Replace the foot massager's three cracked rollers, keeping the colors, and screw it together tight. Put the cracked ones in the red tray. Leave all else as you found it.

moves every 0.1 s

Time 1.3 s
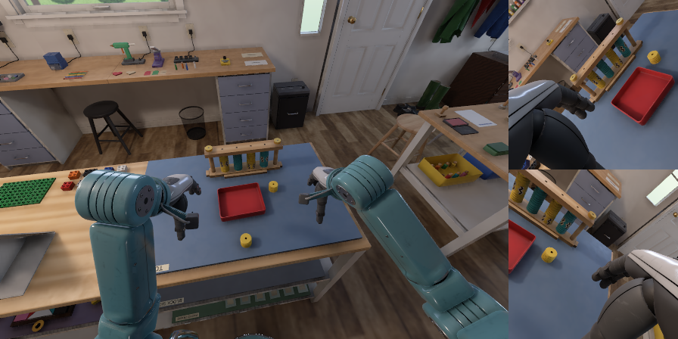C546 R541612331500600500503500600096t515488623i524605624m506606625e587601264 L462603314500600500497500400096t515512623i524395624m506394625e449612250 E503546

hold
hold
Li501500500
Li502500500m501500500
Lm502500500
Li502500500
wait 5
Ri501500500
Ri502500500m501500500
Rm502500500
Rm502500500
hold
Ri501500500
hold
hold
R500501500 L500501500
Re501496496 Le498496493
R500501500e501491493 Le497491488
Re501487491 Le496488483
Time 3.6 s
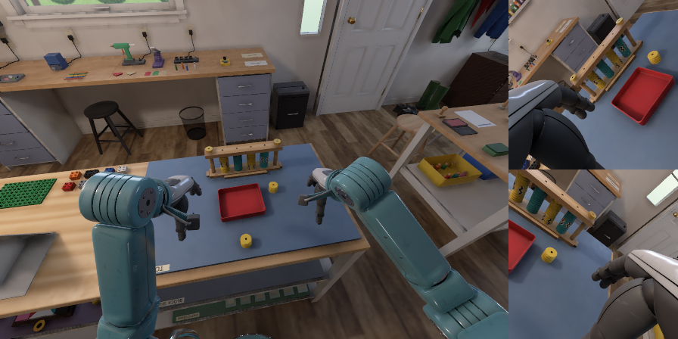C546 R541615331500600500503500600096t515488623i524605624m506606625e587601263 L462605314500600500497500400096t515512623i524395624m506394625e449612248 E503546

Re501486490 Le496486482
Re501486490 Le496485483
R500500500e501487492 L500500500e496486485
Re501490494 Le497489489
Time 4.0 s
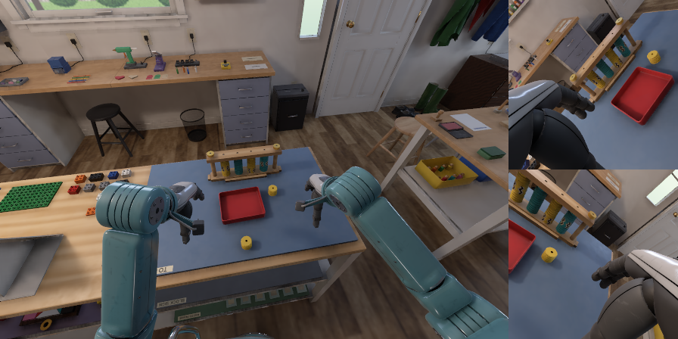C546 R541622333500600500503500600096t515488623i524605624m506606625e588602261 L462612316500600500497500400096t515512623i524395624m506394625e447613242 E503546

hold
hold
hold
hold
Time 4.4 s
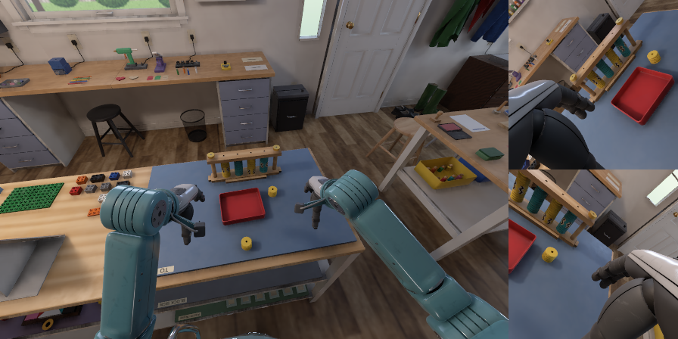C546 R541623333500600500503500600096t515488623i524605624m506606625e588602260 L462614316500600500497500400096t515512623i524395624m506394625e447613241 E503546

L500499500
hold
R502498499500497500500t500504501i500493501m500496500 L500500501500503500500t500496501i500507501m500504500e494498501
R507495497500489500500t500509501i500487501m500490500 L499500503500510500500t500491501i500513501m500510500e481498506
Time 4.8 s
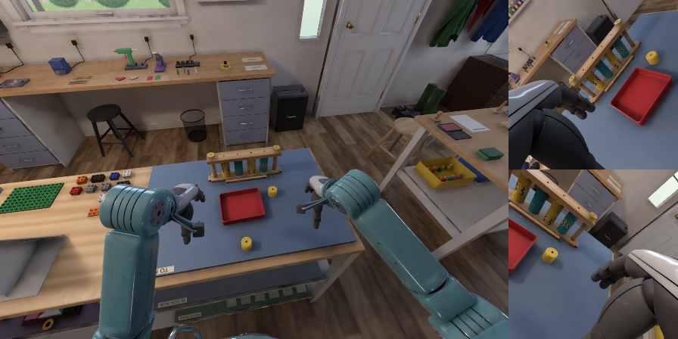C546 R541623333500600500499500600096t515490624i524601625m506604625e588602260 L462614317500600500494500400096t515510624i524399625m506396625e446614242 E503546

R512491494500478500500t500511501i500486501m500488500 L497499506500519500500t500489501i500514501m500512500e462497514
R518487492500466500500t500513500i500488500m500488500 L496499510500530500500t500487500i500512500m500512500e441492523
R523484490500459500500t500512500i500489500m500488500 L495499513500537500500t500488500i500511500m500512500e440486526
R525482489500456501500t500512500i500489500m500488500 L494499514500541500500t500488500i500511500m500512500
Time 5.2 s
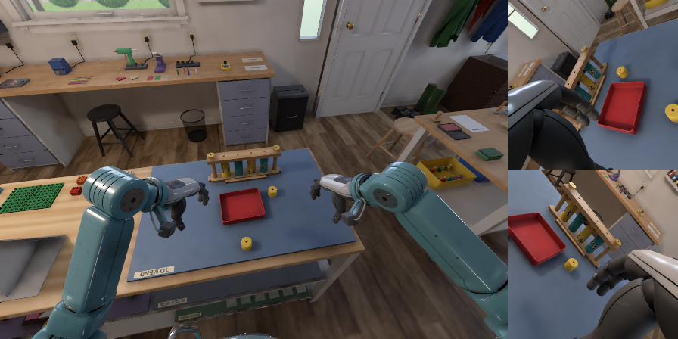C546 R550618329501600500451500587067t515505624i524585626m506589625e605594258 L460614321499600500451499413067t515495624i524415626m506411625e425610249 E503546

R523483490500460501500t500513500i500489500m500488500 L494499514500543499500t500486500i500511500m500512500
R518487493500469501500t500512500i500489500m500488500 L495499514500544499500t500488500i500511500m500512500
R511492496499480500500t500511500i500495500m500489500 L495498514500543499500t500489500i500505500m500511500e485481533
R505496498499490500500t500503500i500496500m500495500 L495498513500542499500t500497500i500504500m500505500e489479534
